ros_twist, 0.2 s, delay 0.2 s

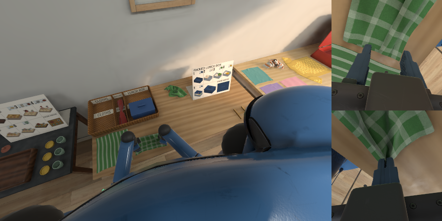R 322 -102 811, 0 0 -100, 83 -56 0, 2. L 353 108 815, 0 0 -100, -97 -22 0, 52. Base. Camera 94 -24 1656, 49 -18 -85, -35 -94 0

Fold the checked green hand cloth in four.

right_twist: {linear: {x: 0.031, y: -0.017, z: 0.021}, angular: {x: 0.01, y: 0.00, z: 0.62}}
right_gripper: {position: 0.002}
left_twist: {linear: {x: -0.004, y: -0.004, z: 0.023}, angular: {x: 0.00, y: -0.01, z: -0.04}}
left_gripper: {position: 0.044}
cmd_vel: {linear: {x: 0.000, y: 0.000}, angular: {z: 0.00}}
